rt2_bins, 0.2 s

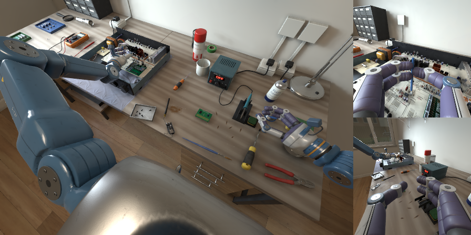R 519 -82 179, 41 90 -17, 91 -42 0, 19, tips 0 -18 145, 12 17 147, -12 18 147. L 614 676 105, 87 47 -17, 47 -88 1, 0, tips 0 9 130, 12 -7 131, -12 -7 131. Camera 135 35 607, 44 27 -86, 51 -86 -1

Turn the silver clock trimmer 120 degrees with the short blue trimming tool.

0 128 128 128 128 128 128 217 128 128 128 128 128 128 128 128 128 127 129 128 129 127 143 255 128 128 128 128 128 128 128 128 128
